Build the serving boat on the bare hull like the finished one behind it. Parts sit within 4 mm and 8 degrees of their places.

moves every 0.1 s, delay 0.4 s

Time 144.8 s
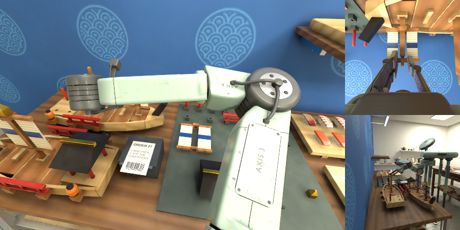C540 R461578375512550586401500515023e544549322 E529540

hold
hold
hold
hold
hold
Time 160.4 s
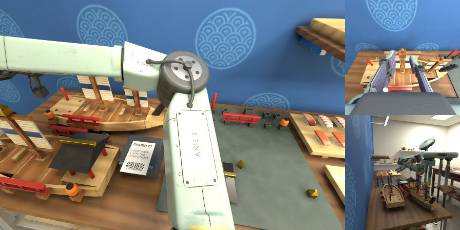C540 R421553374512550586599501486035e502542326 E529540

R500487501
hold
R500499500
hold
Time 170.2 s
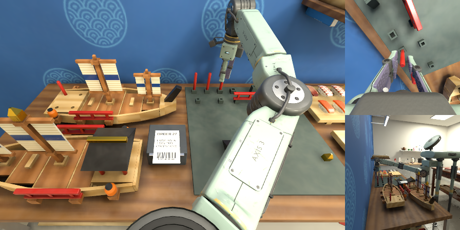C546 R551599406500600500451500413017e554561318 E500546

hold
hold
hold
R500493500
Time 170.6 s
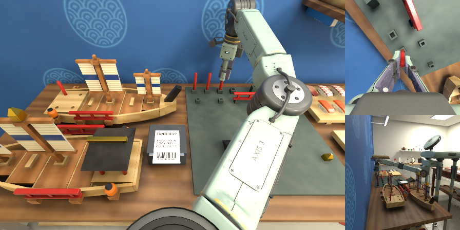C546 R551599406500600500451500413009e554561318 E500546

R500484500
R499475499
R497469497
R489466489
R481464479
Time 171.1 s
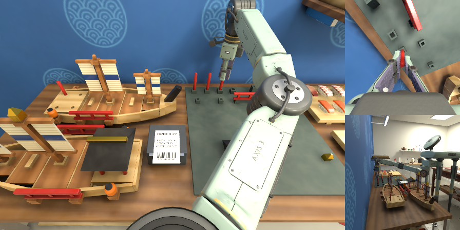C546 R551596406500600500451500413009e552559318 E500546

R473464470e515479478
R466467465500499501500e516479476
R460471462500494501500
R458476462500488502500
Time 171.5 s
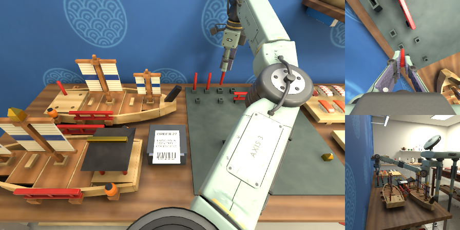C546 R548584402500600500451500413009e553552316 E500546

R454478462500485502500
R453481465500484501500
R449484466500482501500
R447487468500482501500
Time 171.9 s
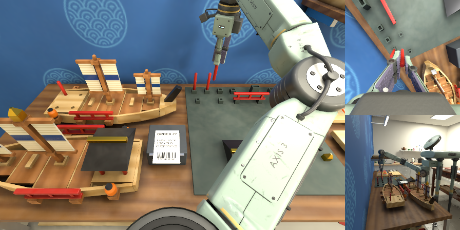C545 R533570387500600502457502410009e559544306 E500546

R447490471500482501500
R445492474500481501500
R443495477499480501500
R441498478499479500500
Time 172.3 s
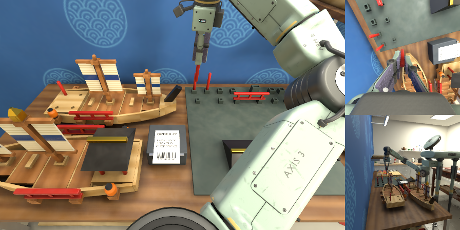C545 R513562371499600503481503402009e560541304 E500546

R440500481500479500500
R440502484501479500500
R441505489500480500500
R440508492499480500500
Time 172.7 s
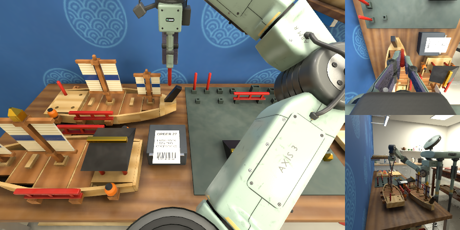C545 R489559360498600502509503400009e552538309 E500546

R439510496500480500500
R440511499500480500500
R441512503500481500500
R441514507500482500500
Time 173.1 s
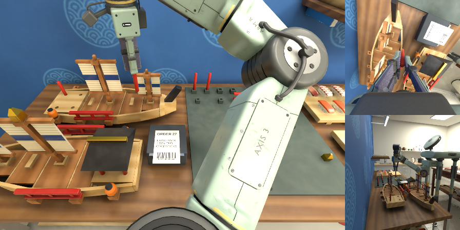C545 R463560353498600502539503408009e536537319 E500546

R442516511500482500500
R443517514500483500500
R445520516500484500500
R452523517501486501500
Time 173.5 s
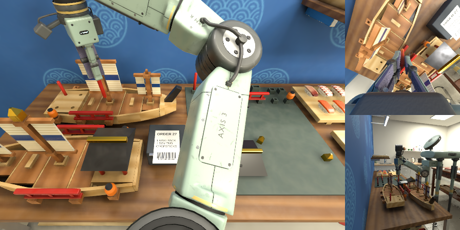C545 R437565353499600501565501424009e514539328 E500546

R464524514501489501500
R478522510501492501500
R490518507501495501500
R496514504
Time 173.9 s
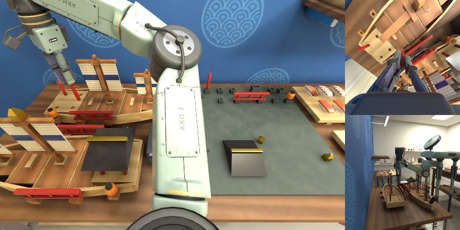C545 R413573358500600499582499442009e490544331 E500546

R499508502
R501502501500500500500
R501500500
hold
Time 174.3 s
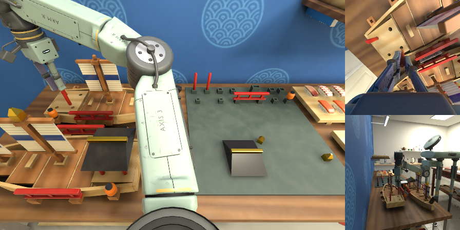C546 R404582362499600500587501451009e485548332 E500546

hold
R500501500
R500502500
R500503501
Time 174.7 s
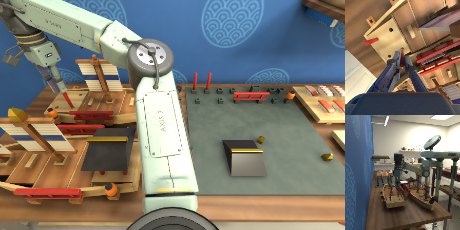C546 R404583362499600500587501451009e485549332 E500546

R500504501
R500506500
R500506500
hold
R501501500
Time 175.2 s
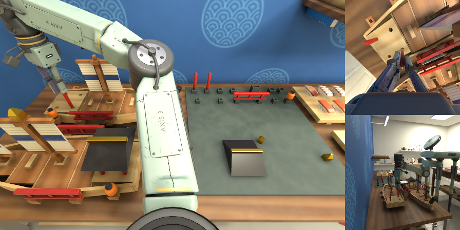C546 R404584362499600500587501451009e486549333 E500546

hold
hold
R500503500
R500507500
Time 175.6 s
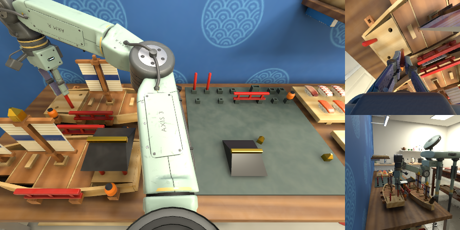C546 R404586362499600500587501451009e486550333 E500546

R500512500
R500514500
R499514500
R500512500
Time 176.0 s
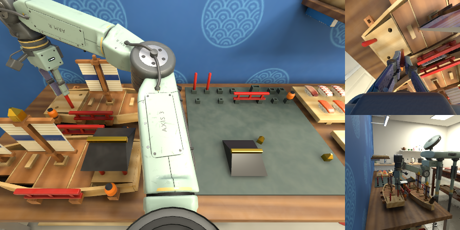C545 R404587362499600500587501451009e487551333 E500546

R500509500
R500506500
hold
hold
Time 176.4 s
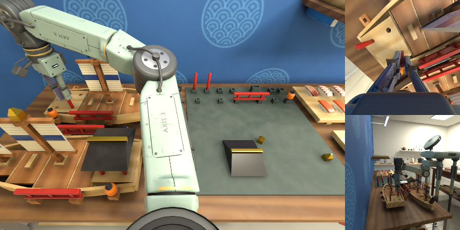C546 R404593362499600500587501451009e488553334 E500546

R500501500500500500513
hold
hold
hold
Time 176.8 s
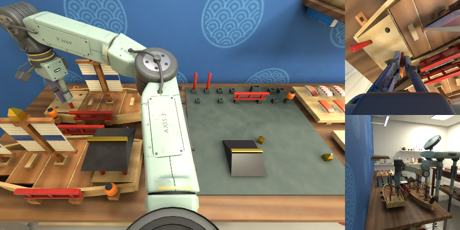C545 R404595362499600500587501451009e488554334 E500546

R500498500
R500492500
R500484500500500500506
R501476500
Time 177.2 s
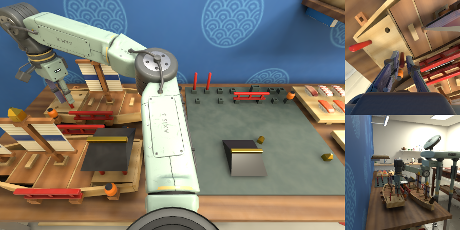C546 R404595362499600500587501451022e488554334 E500546

R503472498
R509472494500501500500
R519476489500502500500
R534483485500507500500
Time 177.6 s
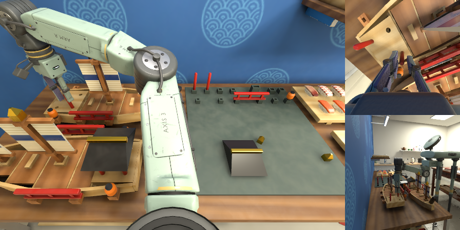C546 R404590362499600500587501451026e487551333 E500546

R547489482499511500500
R557494483499514500500
R561496485499516499500
R562497489499518499500
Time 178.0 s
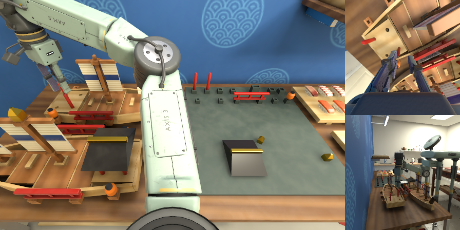C545 R410579359499600500586501449028e495546332 E500546

R562497493499518499500
R562497497499519500500
R564497500499520500500
R562498503499520499500
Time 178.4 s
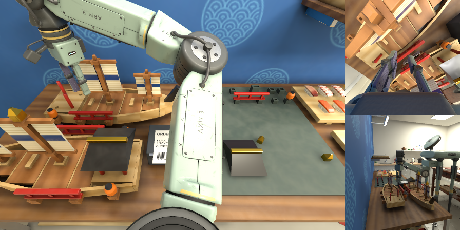C546 R434576352499600501573501431028e521544329 E500546

R562499506499520499500
R561500510499520499500
R561501514499521499500
R558503519499521499500
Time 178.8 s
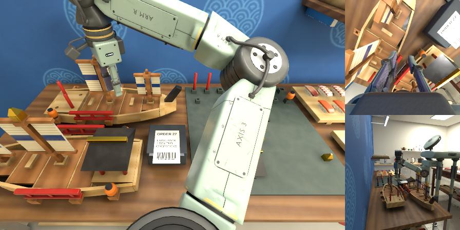C545 R461575352498600501551501414028e544544319 E500546

R555506524500520499500
R552507530500520499500e513495483
R548507535500519500500e505490488
R546506541500519500500
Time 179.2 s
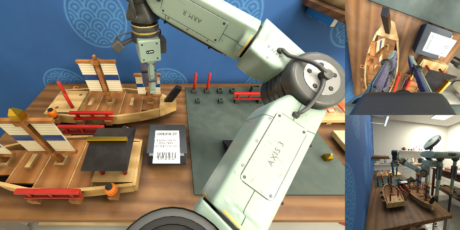C545 R487575357499600500522500402028e559546308 E500546

R545506545501519499500
R541506548501518499500
R538506548501517499500
R536509548501516499500
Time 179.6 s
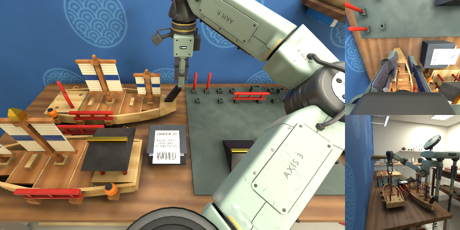C545 R509578371499600499492499400028e562545304 E500546

R533512545501514499500
R523514535501511499500
R513515523501507499500
R506514512501504499500
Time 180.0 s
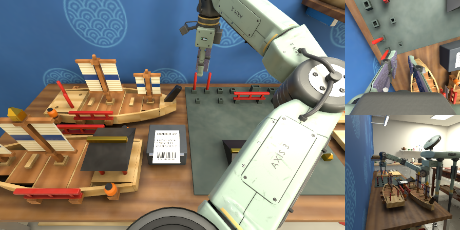C545 R527580392499600499466499406028e554547312 E500546

R502512506
hold
R500502501
hold
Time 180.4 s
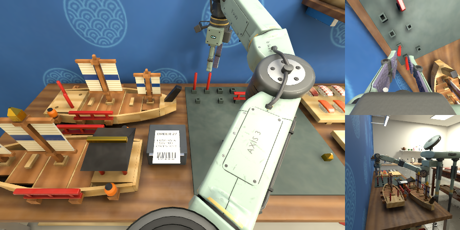C546 R536586405499600499452499412028e548551319 E500546

hold
hold
R499504500
R499509500
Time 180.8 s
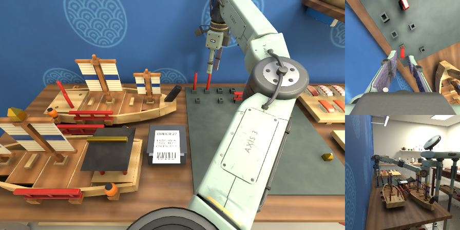C546 R537589405500600499452499413028e548551319 E500546

R500514500501501500500
R500516500
R500515500500500500500
R500515500
R500511500
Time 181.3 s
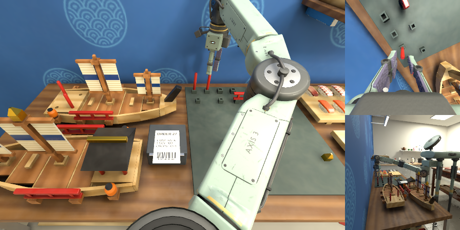C545 R536592405500600500451500413028e550553319 E500546

R500506500
hold
hold
R500500500500500500472
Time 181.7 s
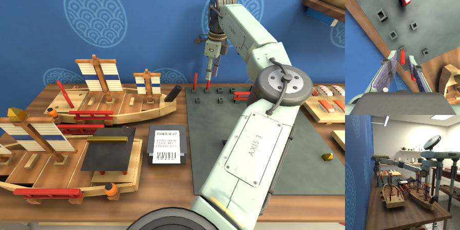C546 R537598405500600500451500413028e552556318 E500546

hold
hold
hold
hold
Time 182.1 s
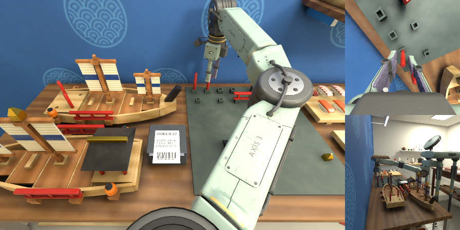C546 R537599405500600500451500413028e552556318 E500546

hold
hold
hold
R500493500
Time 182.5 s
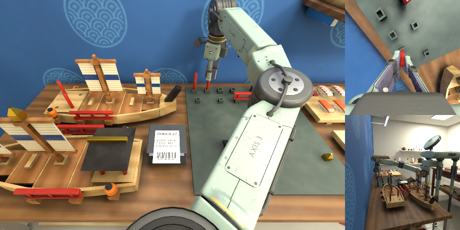C546 R537599405500600500451500413010e552556318 E500546

R500485500
R499476499
R498470496
R494466487500497500500
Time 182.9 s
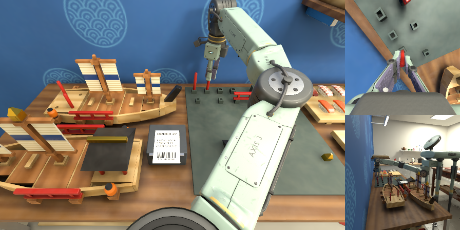C546 R537599405500600500451500413009e551556318 E500546

R489466476499494500500
R483468464499491500500
R477471456498488501500
R472475453497485501500
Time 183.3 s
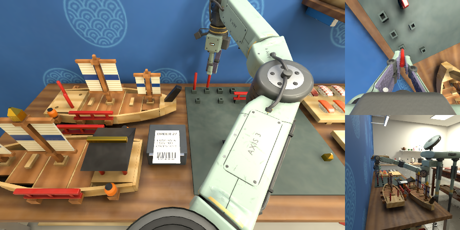C546 R536588404500600500451500413009e550550317 E500546

R469480453496484502500
R463485454496483502500
R460489456496482502500
R455493460496482503500
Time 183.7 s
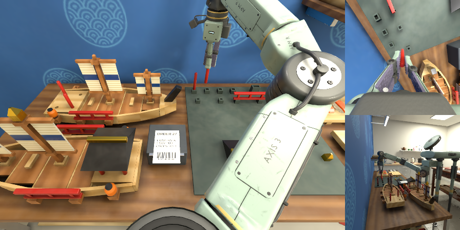C545 R528574388500600500465500406009e557543307 E500546

R453496464496482503500
R450498468497482503500
R446499471498482503500
R443500474498482503500
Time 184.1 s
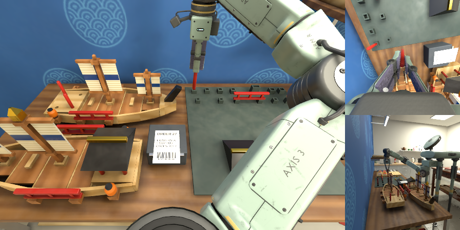C545 R512568368499600495491495401009e560540302 E500546

R441500478499482503500
R441500483500483503500
R439499485500484502500
R440498489501485502500
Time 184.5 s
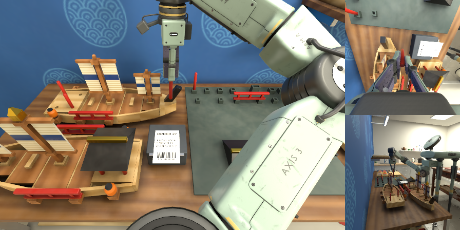C545 R490567354498600492518492402009e555540307 E500546

R439498493502487502500
R439498496502492501500
R438498498503497500500e451488514
R439499501504499501500e450488510
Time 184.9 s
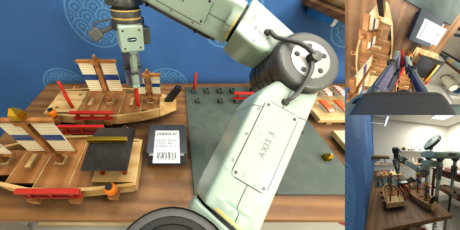C546 R465567347497600491542492409009e540538317 E500546

R440500504504500501500e447495511
R440502509503500500500e443510515
R439505513503500500500e439511512
R443509518504500500500e442508504
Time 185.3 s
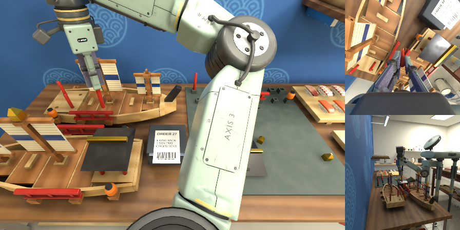C546 R438566344498600494551496414009e518533324 E500546

R446512523504501500500
R452518526503501500500
R458523527
R471524523502500501500
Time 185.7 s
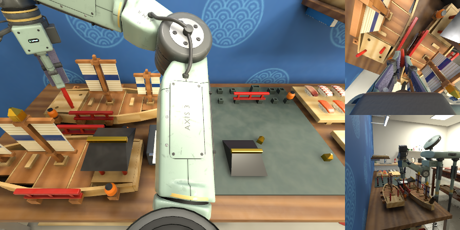C546 R412567348499600497552498414009e492537328 E500546

R483523516
R493519510
R497516506
R499509502
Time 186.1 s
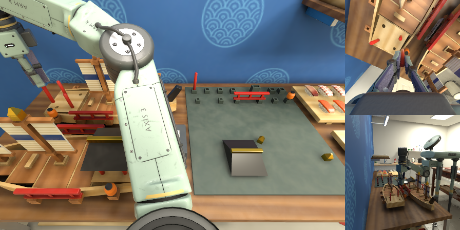C546 R392575358499600500551500414009e471542326 E500546

hold
hold
hold
hold
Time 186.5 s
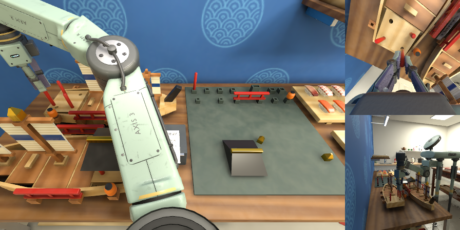C546 R388583361499600501551502414009e470546327 E500546

R501501501501500500500
R501502501
R501503501500501500500
R500505500
R500506500
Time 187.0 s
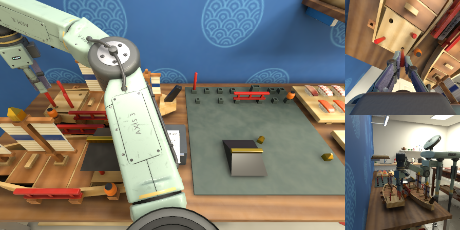C545 R388583362499600502551502414009e470546327 E500546

R500505500
R500503500
hold
hold
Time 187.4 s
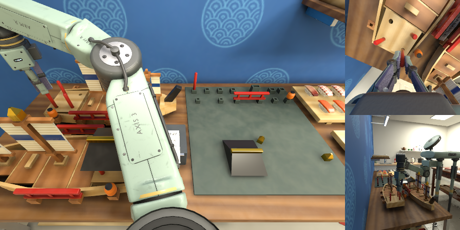C546 R389585362499600502551502414009e471546328 E500546

hold
R500503500
R500507500
R500512501
R500514500
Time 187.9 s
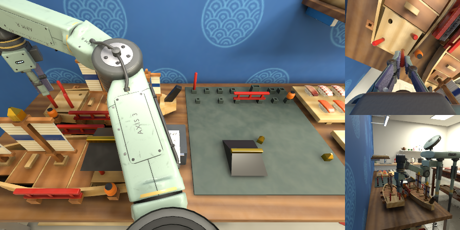C546 R389586362499600502551502414009e471547328 E500546

R500514500
R500513500
R500509501
R500505501
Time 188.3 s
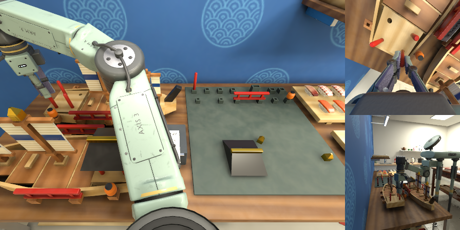C545 R389590362499600502551502414009e472549329 E500546

R500502500
hold
hold
R500500500500500500513
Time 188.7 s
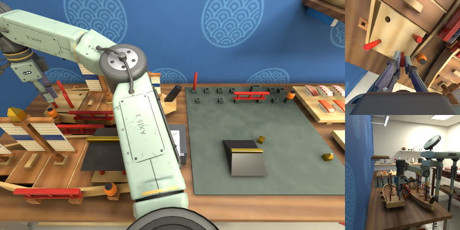C545 R389594362499600501551502414009e473551330 E500546

hold
hold
hold
R500499500
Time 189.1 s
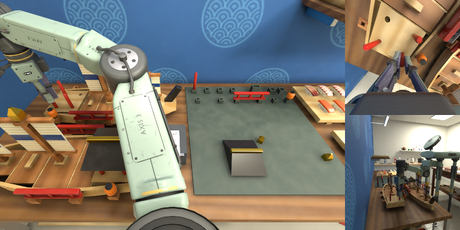C545 R389595362499600502551502414010e473551330 E500546

R500493500
R501485500500500500518
R501477499
R503473498
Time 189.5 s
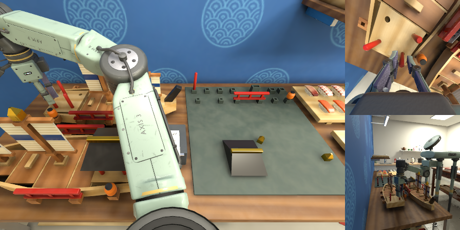C546 R389594362499600502551502414022e473550330 E500546

R513474495
R524479491
R540485487
R553490483
